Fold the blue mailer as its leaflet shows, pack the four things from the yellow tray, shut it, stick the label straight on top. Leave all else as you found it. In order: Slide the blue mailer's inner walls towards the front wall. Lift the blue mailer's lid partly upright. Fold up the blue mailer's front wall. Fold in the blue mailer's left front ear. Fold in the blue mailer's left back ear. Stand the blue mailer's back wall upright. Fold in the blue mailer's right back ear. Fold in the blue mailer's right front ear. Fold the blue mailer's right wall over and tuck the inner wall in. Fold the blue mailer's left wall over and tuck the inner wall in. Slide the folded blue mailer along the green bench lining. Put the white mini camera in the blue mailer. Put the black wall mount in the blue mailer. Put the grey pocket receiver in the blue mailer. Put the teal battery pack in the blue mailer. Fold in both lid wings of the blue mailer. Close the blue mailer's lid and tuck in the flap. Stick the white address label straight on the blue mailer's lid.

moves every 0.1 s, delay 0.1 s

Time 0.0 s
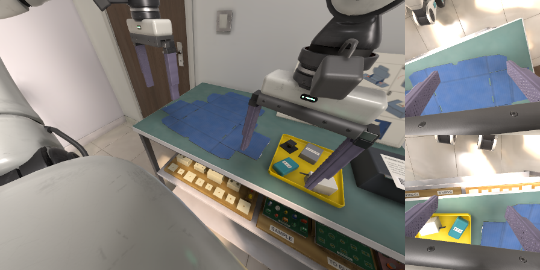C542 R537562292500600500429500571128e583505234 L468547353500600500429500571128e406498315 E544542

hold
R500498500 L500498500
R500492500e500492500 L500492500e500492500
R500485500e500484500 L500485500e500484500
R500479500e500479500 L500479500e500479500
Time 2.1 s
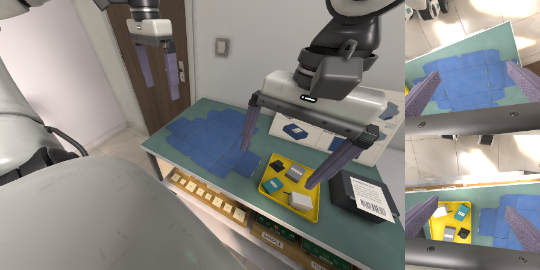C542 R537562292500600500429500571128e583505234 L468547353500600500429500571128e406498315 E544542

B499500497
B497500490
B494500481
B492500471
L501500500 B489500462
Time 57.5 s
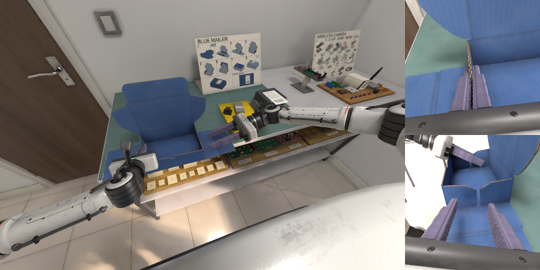C549 R508609335407533484493526596037e611550294 L438614334478550584597500525002e386577244 E483549

R510501489484510503463
R509501488485510503500
R509501486485509503500
R509501485484509503500
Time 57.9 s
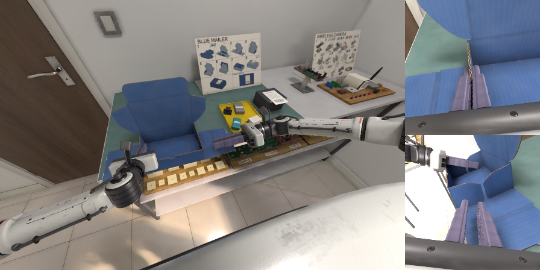C549 R511610330404526491504545589018e615551289 L438614334478550584597500526002e386577244 E483549

R508502486484510503500
R508502485485510503500
R508501485485510503500
R508501486484510503500
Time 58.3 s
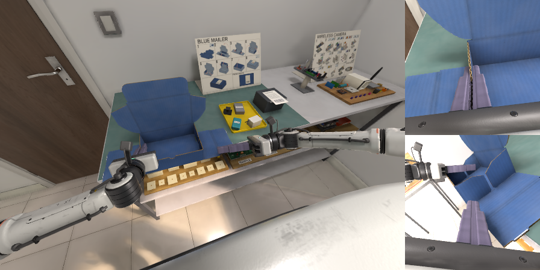C549 R515611323402519502515568572000e622550280 L438614334478550584597500526002e386577244 E483549

R508503487484509503500
R508504487485509502500
R506506489485510502500
R505507491485510503500
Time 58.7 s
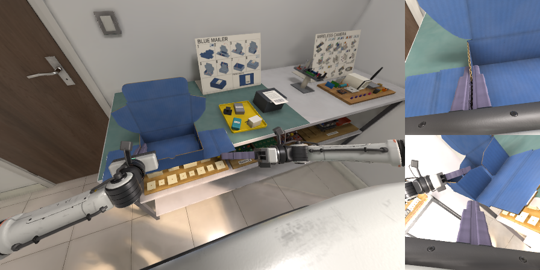C549 R518612317402517512521584551000e625548275 L438614334478550584597500526002e386577244 E483549

R504510493485510503500
R503513495484510503500
R501515498484509503500
R499515500485509503500
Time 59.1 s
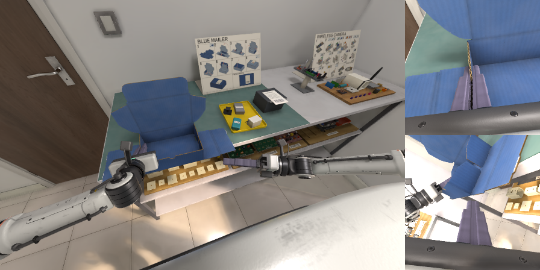C549 R520618315404516523522594526000e626550273 L438614334478550584597500526002e386577244 E483549

R499514503485510502500
R497512508486509502500
R491509524492505502500e490510514
R486506537
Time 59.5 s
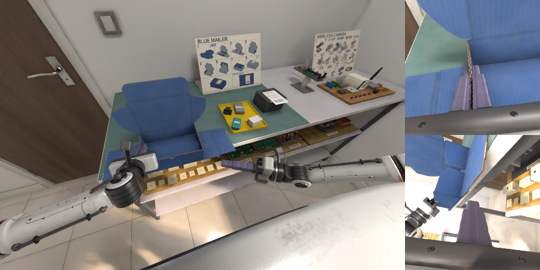C549 R518623321407517531520598505000e623554276 L438614334478550584597500526002e386578245 E483549

R489502528
R497501510500501499500
hold
R500499499
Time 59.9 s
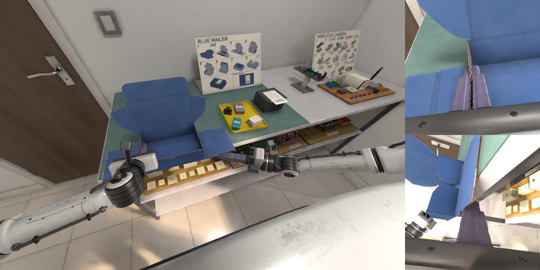C549 R515624328407517532520598505000e621556280 L438614334478550584597500526002e386577244 E483549

hold
R500498500500499500500
R499488500499496500500
R497476501499492500526
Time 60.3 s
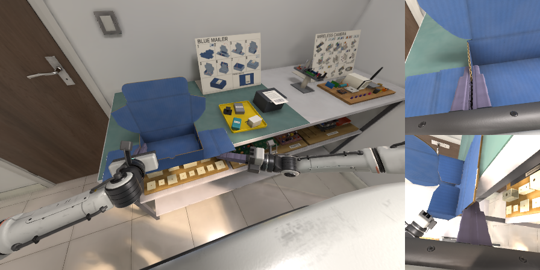C549 R515621328406517529520598505000e621555280 L438614334478550584597500526002e386577244 E483549

R490471504498488500500
R482471507497484499540
R476470507497483499540
R471469504496484500540
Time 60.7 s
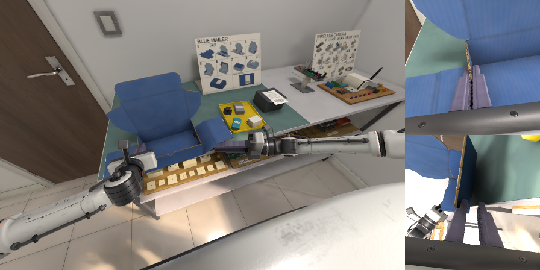C549 R511611331403520513521598506030e621550283 L437614335476551583596498529003e386577244 E483549

R469472503496484500524e476489531
R471477503497485499504e474490530
R477485501499489494500e480486522
R485493498501494489497
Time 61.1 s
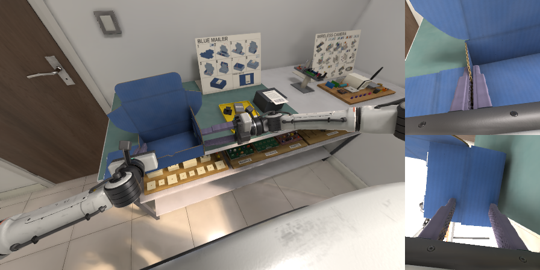C549 R498600332404524488524597506063e610544296 L438614334478550584596498526003e386577244 E483549

R489497497503498485500
R491500497505499483500
R491502497505500482500
R493504498505500482495e487469508
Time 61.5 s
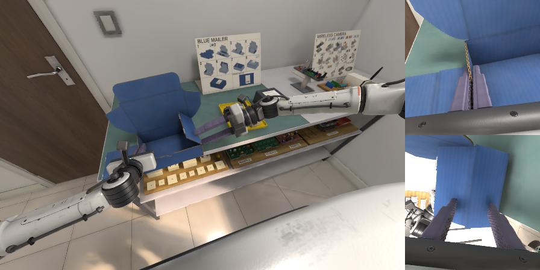C549 R495600331413548488546588512060e607532300 L437614334478550584597499526003e385577244 E483549

R495504498505500482500e486471507
R496505499505500481497e482470508
R495505499506500481500e476468509
R496506499506501482500e471468509
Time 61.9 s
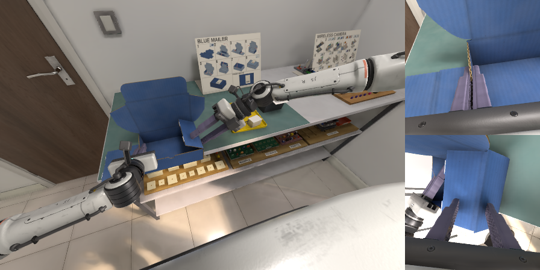C549 R494601331430571492569570519051e599519303 L438614334477550584597500526002e386577244 E483549

R497506499505501482500e468469508
R498506499505500482497e466472507
R498508499505500482500e464476506
R498510499506501482500e463480506
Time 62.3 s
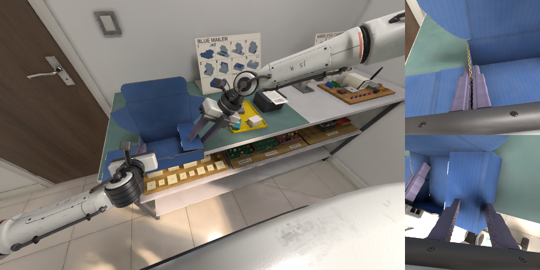C549 R493603331452587499585547523048e586506306 L438614334477550584597500526002e386577244 E483549

R498512499508501483500e462481504
R499514499509500484500e463486504
R499514500511496488503e473496504
R500511502512491491504e486504505
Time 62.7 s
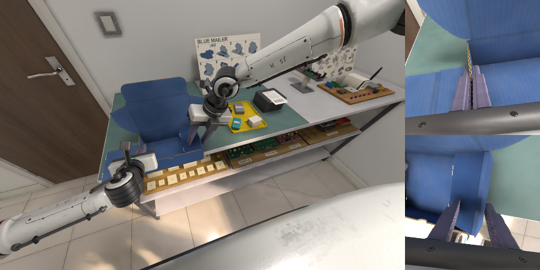C549 R493606331472595511593524529048e573500308 L438614334478550584597500526002e386577244 E483549

R502509503512489492500e492509506
R502508504512488492508e493510506
R502507504512487491500e493512507
R501506504512487491507e493515508
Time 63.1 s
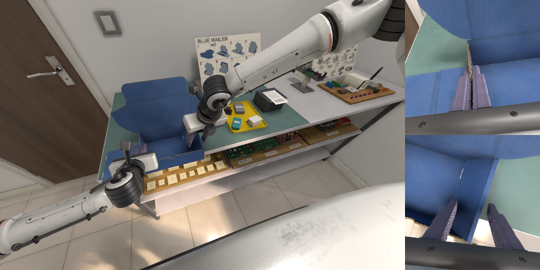C549 R493608333480595525588506548057e570504310 L438614334478550584597500526002e386578245 E483549

R501505505511488491500e495516508
R502504505511488491506e492510505
R502503507511487491500e489502502
R502502507511487491505e490502502
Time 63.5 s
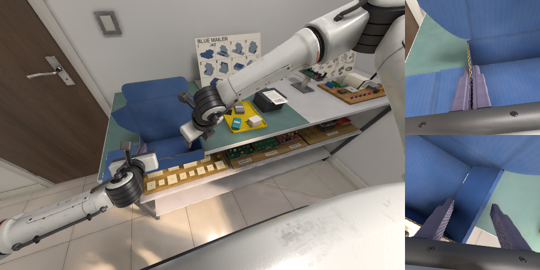C549 R493608336486591538577486562071e567507312 L438614334477550584597500526002e386578245 E483549

R502501508512487491500e490502502
R501500508511487491503e488500501
R501499508511488490500e491505503
R500499508511488490500e491507503
